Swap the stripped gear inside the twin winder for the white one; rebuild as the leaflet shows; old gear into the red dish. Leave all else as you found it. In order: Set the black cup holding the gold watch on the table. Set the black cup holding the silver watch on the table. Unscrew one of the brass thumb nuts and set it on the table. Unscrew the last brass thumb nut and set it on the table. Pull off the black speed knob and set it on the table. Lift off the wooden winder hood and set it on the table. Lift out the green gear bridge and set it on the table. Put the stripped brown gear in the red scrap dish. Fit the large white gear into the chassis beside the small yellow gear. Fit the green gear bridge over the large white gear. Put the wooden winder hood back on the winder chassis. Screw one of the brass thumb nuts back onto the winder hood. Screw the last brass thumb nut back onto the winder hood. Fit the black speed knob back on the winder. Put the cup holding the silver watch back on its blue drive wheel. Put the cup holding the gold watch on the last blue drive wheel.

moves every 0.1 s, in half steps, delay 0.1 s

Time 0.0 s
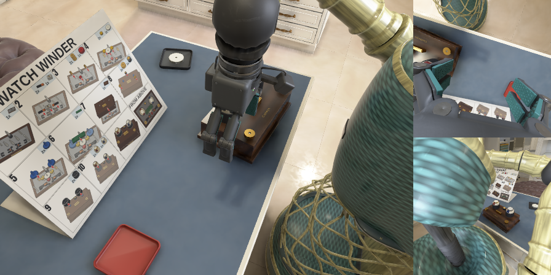C550 R515612348500600499457499410112e548572462

hold
B496500505
B485500517
B472499532
R507498493 B460498546
B450498556
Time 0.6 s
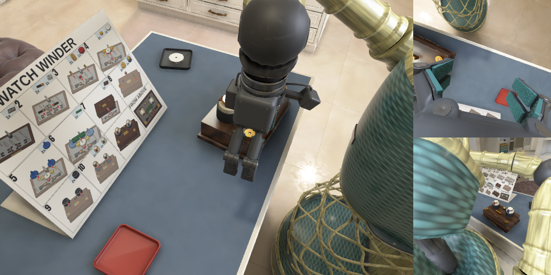C550 R526612335500600499464499407112e550572454

R504498497 B444497562
B441496567
B443497563
B449497555
B458498547
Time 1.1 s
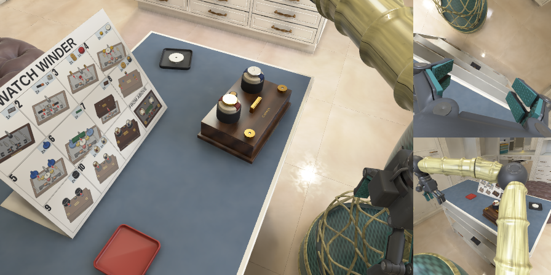C550 R570612297500600500487500401112e564572419

R496502502 B468499533
B482499518
hold
R491502503
R498500502
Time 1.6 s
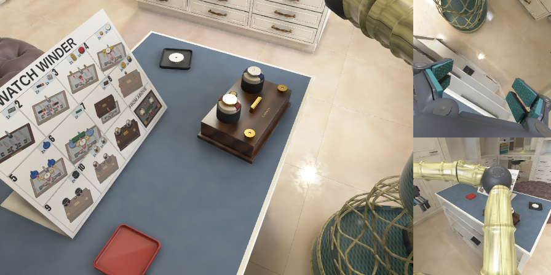C550 R587612286500600499495499400112e574572405

hold
hold
hold
hold
hold
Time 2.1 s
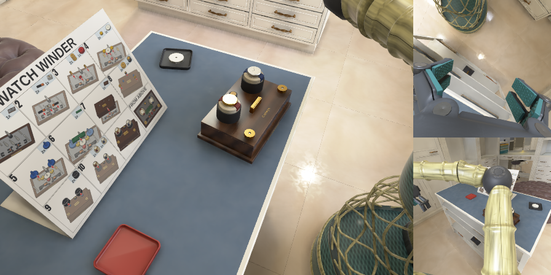C550 R587612287500600499496499400112e573572405

E491492
E468472
E440447
E421431
E423433
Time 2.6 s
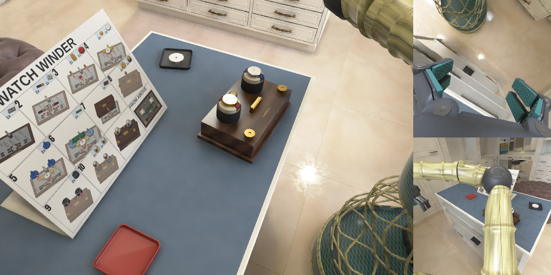C550 R587612286500600499496499400112e573572405

E447454
hold
hold
hold
hold
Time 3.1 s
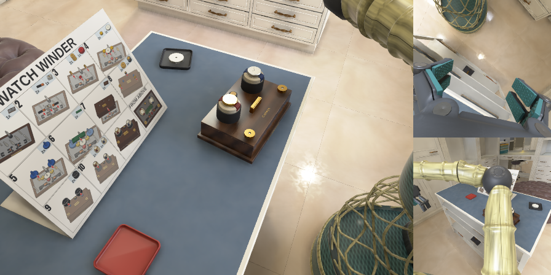C550 R587612286500600499496499400112e573572405

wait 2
R491498514500504500472
R480494531500510500500
R465496555500528500500
R454502571500544500500
R448504581500550500500
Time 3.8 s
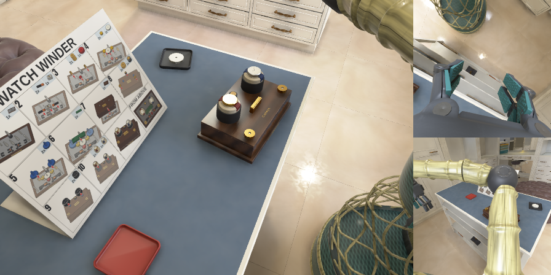C550 R583612293500600499485499401084e573571412

R445504586500550500500
R443504586500548500500
R443504586500548500500
R443506586502548500500
R445504586502548500500
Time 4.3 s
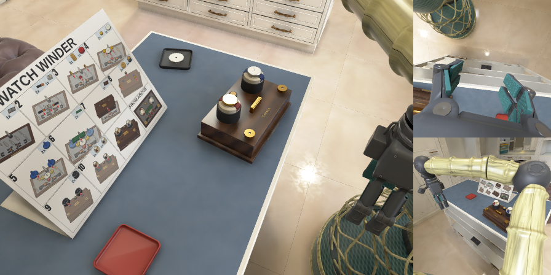C550 R568613316500600498441499419084e574569436

R445504586502546500500
R445504588500548500500
R443506586500548500500
R445504586502548502500
R445504584502548502500
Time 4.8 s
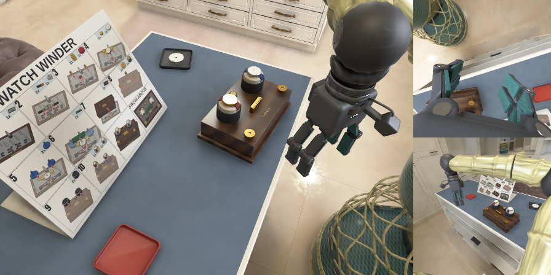C550 R552615341500600499411500454084e578569458

R445504586500548500500
R445504588500548500500
R445504586502546502500
R445504584502546502500
R445506584502548500500
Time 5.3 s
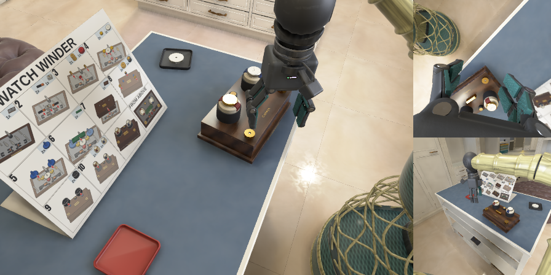C550 R537616365500600499400500499084e585569474

R447506583502552500500
R448506579500554502500
R454512571500548502500e514510534
R459520564502536502500
R469528546502520502500
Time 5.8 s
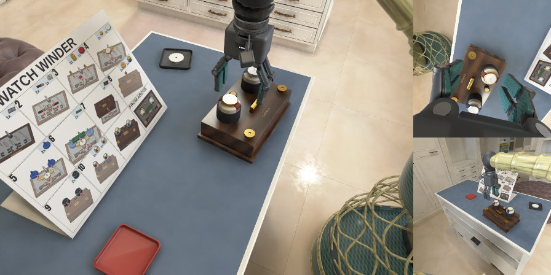C550 R522618387500600499411501546084e590571486

R483530524
R494520510
hold
hold
hold
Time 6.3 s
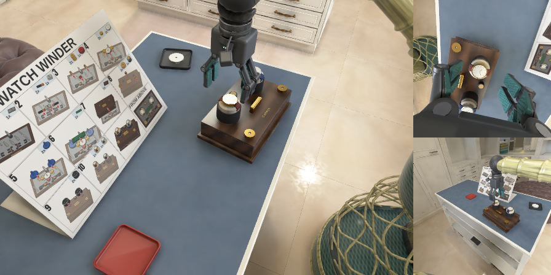C550 R517624394500600500416500554084e590573489

hold
hold
hold
R502498500
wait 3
R503518493498500500492
R506538490496500501500
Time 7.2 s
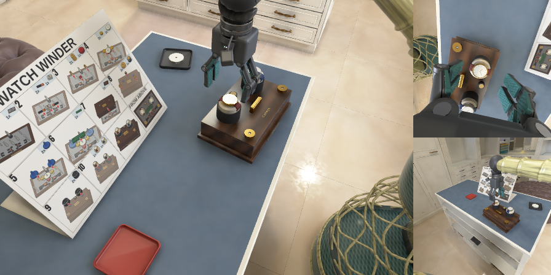C550 R517624394500600500415500553084e591573489

R505554493
R503562497
R500558500
R500546500
R502524500
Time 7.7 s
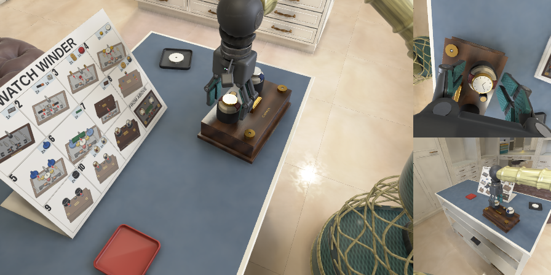C550 R518638393499600499415500553076e588578491

hold
hold
R500498498500500500468
hold
hold
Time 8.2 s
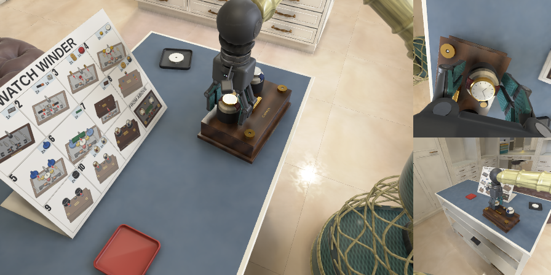C550 R518641393499600498415500553074e588579492

hold
hold
hold
R500494500
R500486500
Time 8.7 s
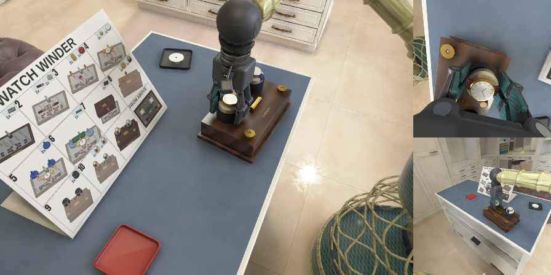C550 R518641393499600498415500553057e588579491

R502482498
R502484498
R500486500
R500492500
hold
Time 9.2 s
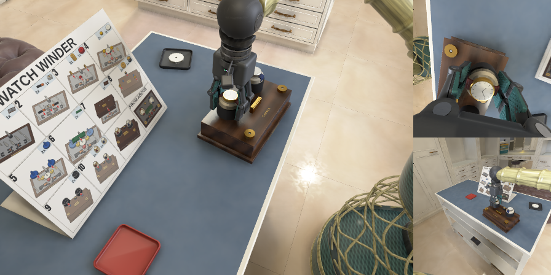C550 R518638393499600498415500553057e589578491

hold
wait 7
R493488508
R484478522
R467484546
R453498566
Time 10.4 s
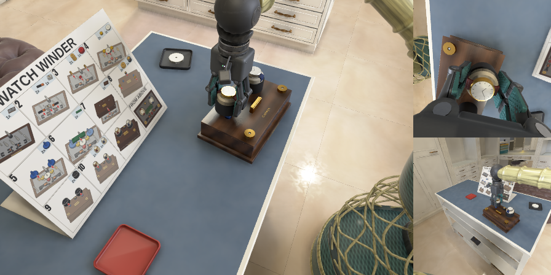C550 R517635395499600498415500553057e589578492

R445510576
R445518576e497532523
R446530571
R449542566
R461560554
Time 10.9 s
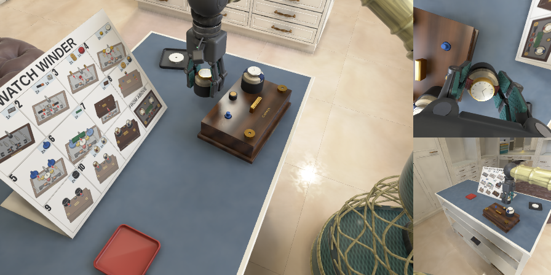C550 R502639414500600498415501553057e589585498

R472570539
R484564522
R495548507
R502532500
R502522498
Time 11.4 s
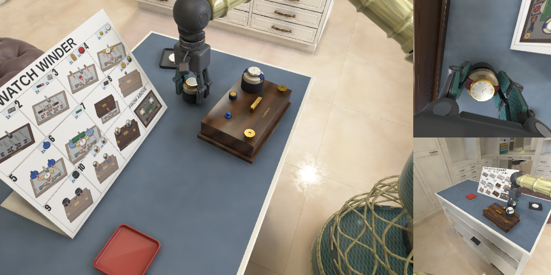C550 R495655424500600498416501554057e588593502

R500510498
hold
hold
R500504500
R500502500500500498519
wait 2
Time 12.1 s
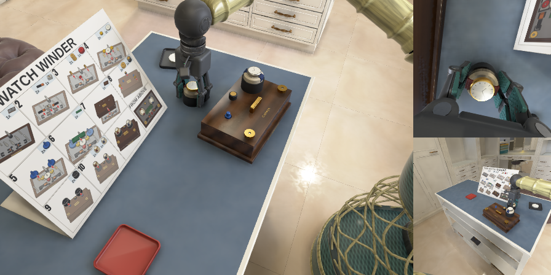C550 R495658424499600498415500553058e587594502

hold
R500494498
R500480498
R500460498
R502432500
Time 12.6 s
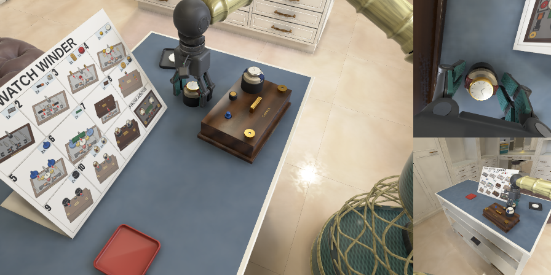C550 R495656424500600498416501553076e587593501

R506410499
R520406498
R538414496500500500504
R562430495
R578446493
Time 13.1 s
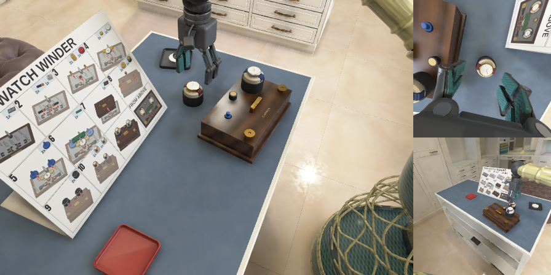C550 R500634423500600498415501553077e592584501

R590458491e545484535
R594468490e543490536
R596478491
R592486492
R572502492
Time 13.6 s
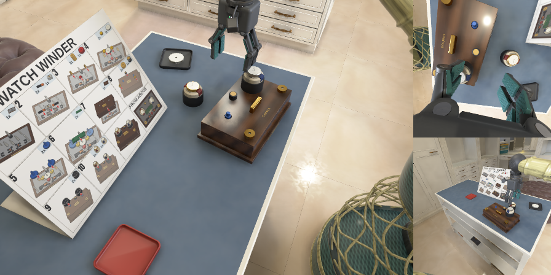C550 R524623421499600498415500553080e605579510

R546516494
R524518497
R510512498
R502508498
R500506498
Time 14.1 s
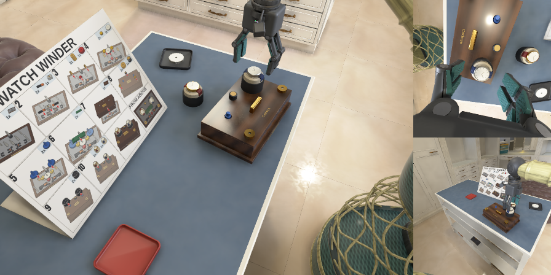C550 R536626420499600498415500553080e610579515

hold
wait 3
R500500500
hold
hold
R500514500500500500496
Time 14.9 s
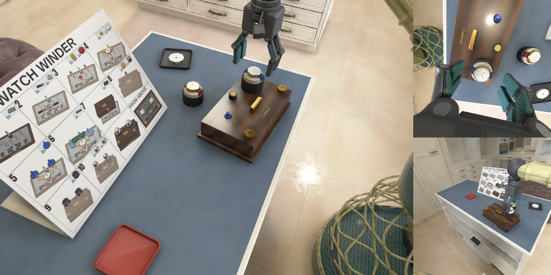C550 R536626420500600498415501553080e610580515

R500532500
R500548500
R500556500
R502552500
R500538500
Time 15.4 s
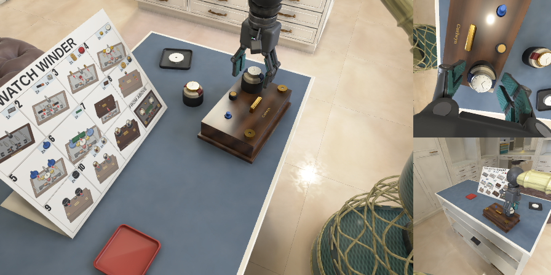C550 R536638421500600498415501553076e609583516

R500518498
R502506498
hold
R500500500500500500468
hold
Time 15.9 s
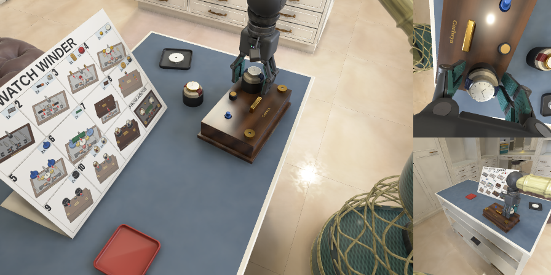C550 R536642420500600498415501553076e608585517

hold
hold
hold
hold
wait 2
R500492500
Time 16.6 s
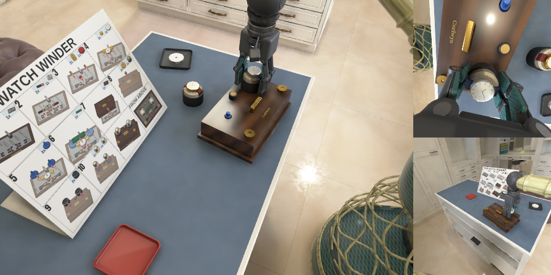C550 R536642420500600498415501553057e608585517

R500486500
R500482500
R500482498
R500484498
Re498504500
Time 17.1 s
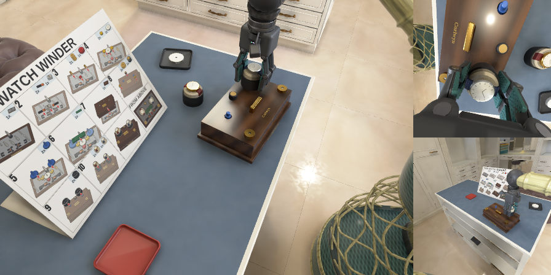C550 R535638420500600498415501553057e609584517

R502496500
hold
hold
R500498498
hold
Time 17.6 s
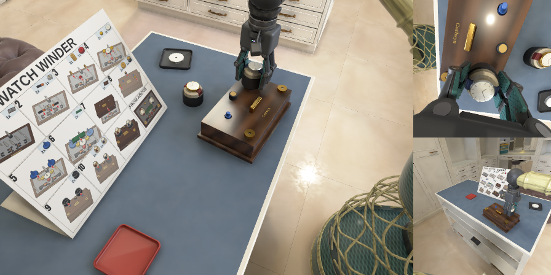C550 R536638420500600498415501553057e609584517

hold
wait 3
R509490512
R519484529
R532486554
R543494575
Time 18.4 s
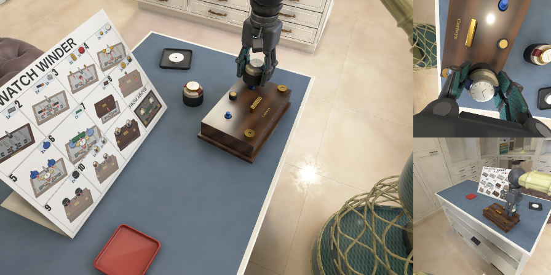C550 R537636424500600498415501553057e612584519

R549514581
R545534576
R533560556
R522580536e524550534
R512574516
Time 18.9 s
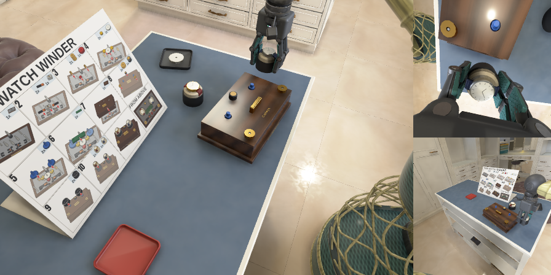C550 R549643443499600498415501553057e628594534

R503558503
R502538498
R502524498
R502510500
hold
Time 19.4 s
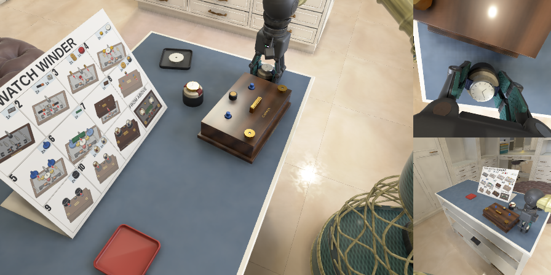C550 R550658445500600498415501553057e629601537

hold
R500504500500500500519
hold
hold
hold
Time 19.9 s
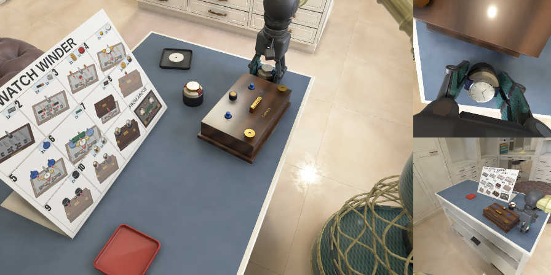C550 R550659446499600498415500553073e629601538

R500494498
R500478498
R500456498
R501426496
R500408492500506500464
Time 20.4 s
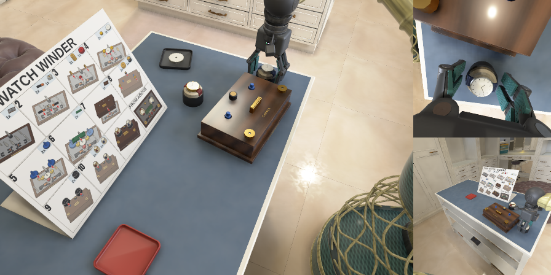C550 R550654446499600498415500553076e629599537

R504428481500538498500e496464482
R506460472502572498500e492466481
R505478468502590498500e491464479
R505486468500594500500
R507490468500594500500
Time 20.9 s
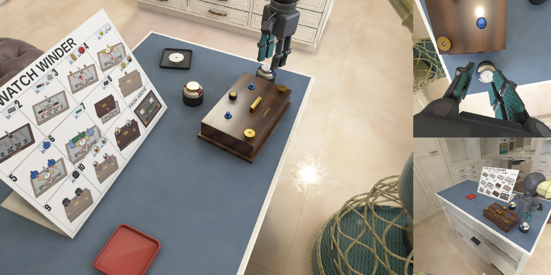C550 R551638440500600499448501586040e628589532

R507492468500594500500
R505494468500594500500
R507494468500596498500e497464476
R507494466500596498500e496462474
R506496464500598500500e500456471
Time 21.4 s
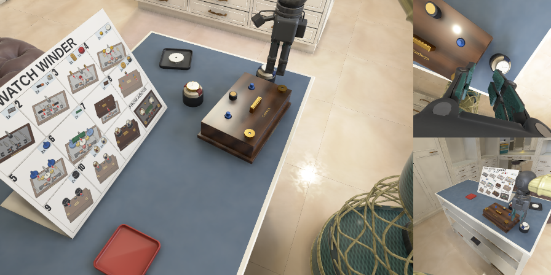C550 R553636431500600499537501593040e628578526

R507496466500600500500e503452469
R507496468500598500500e505452468
R506496472500598500500e509452467
R505498476500598500500e511452467
R504500479500586500500
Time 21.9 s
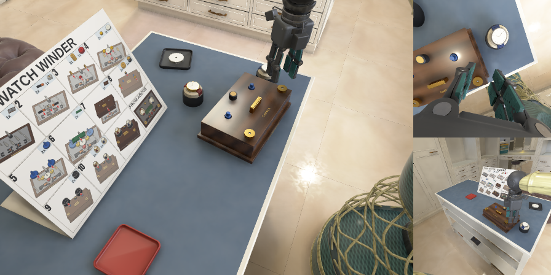C550 R555635422500600499597501524040e629565517

R505506478498554500500
R504508479500522500500
R501508487
R501506494
hold
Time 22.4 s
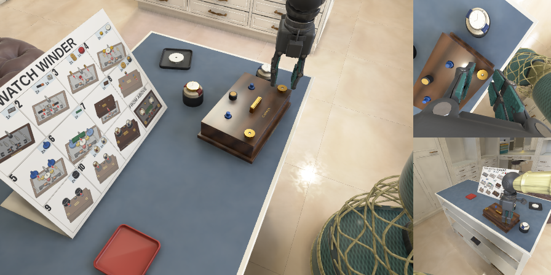C550 R556637417500600499598500481040e629558511

hold
R500500498
hold
hold
R502500500
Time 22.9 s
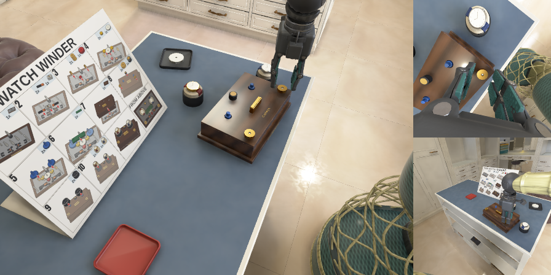C550 R556637417500600499598500481040e629558511

hold
hold
R502510498500500500496
R503520497
R502526500
R500524500
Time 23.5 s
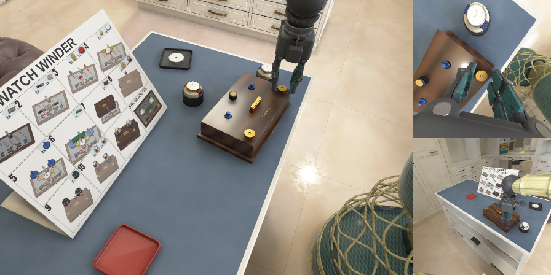C550 R556640417500600499598500481036e628558511

R500514500
hold
hold
R500500500498500500474
hold
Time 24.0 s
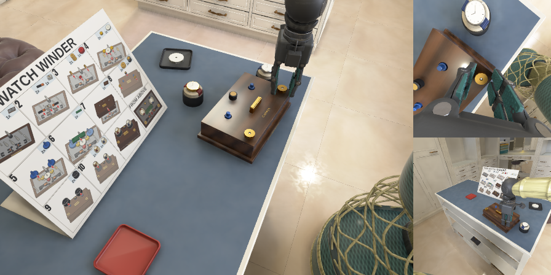C550 R556643417500600499598500481036e628559511

hold
hold
hold
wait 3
R500500498502454500500
R500500498502408500500e476542524
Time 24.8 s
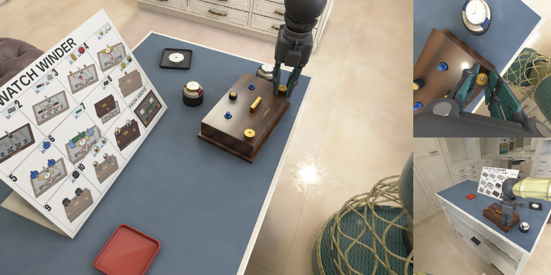C550 R556643417499600498598500481023e628559511

R500500500500394500500
R502500500498392500500
R502500500498392500500
R502500500500392502500e480544521
R502500500500394502500
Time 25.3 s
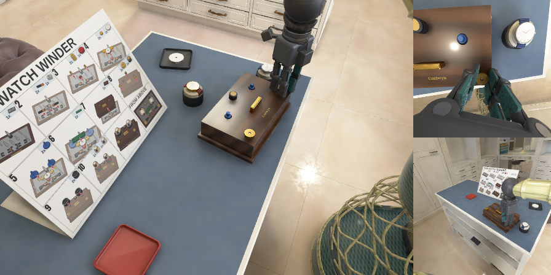C550 R556643417500600499572501569022e622570517

R502500500498396500500
R502500500498396500500
R502500500500396500500e485538514
R502500500500396500500
R502500500500396500500
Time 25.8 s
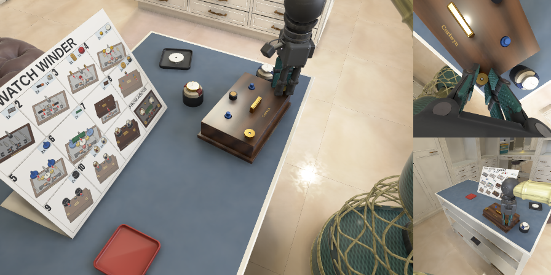C550 R556643417499600499481501598022e617580521

R502500500500396500500
R502500500500394500500e486534511
R502500500500396500500
R502500500500396500500
R502500500500396502500
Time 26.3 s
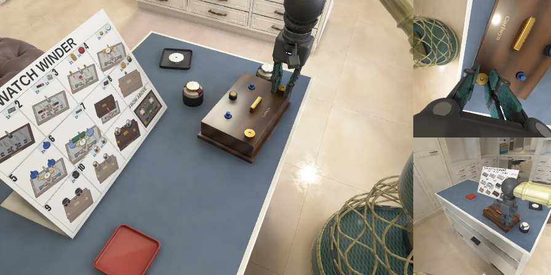C550 R556643417500600499407500538022e614588523

R502500500498396502500e490532508
R502500500500398500500
R500500500500396500500
R500500500500398502500
R500500500500398502500e489528505
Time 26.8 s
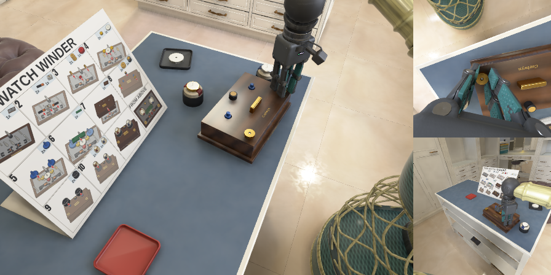C550 R556643417500600499418499443022e610595524

R500500500500396502500
R500500500498396502500
R500500500498398500500
R500500498500398500500e489528505
R500500498498398502500
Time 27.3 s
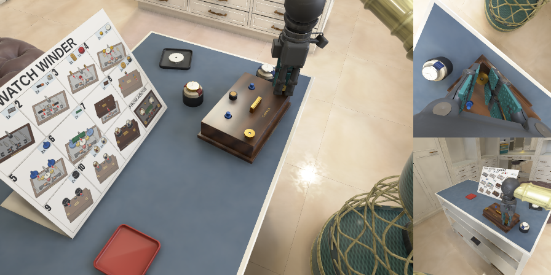C550 R556643417500600499503499400022e608601525

R500500498498398502500
R500500498500424500500
R500500498500466500500
hold
hold
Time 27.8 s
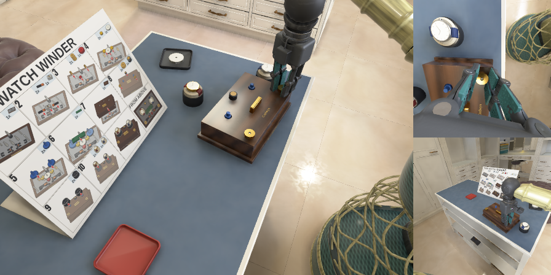C550 R556643417500600499569499428022e606606525

R500500498500500500511
hold
hold
hold
R502500500500510500500
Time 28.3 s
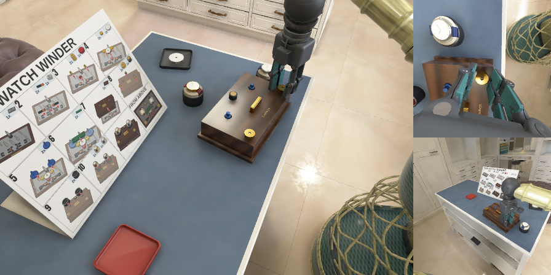C550 R556643417500600499569499428033e605606525

R502500500500548500500e505496503
R500498500500586500500
R500498500500600500500
R500498498500602500500
R500500498500602498500e508482500
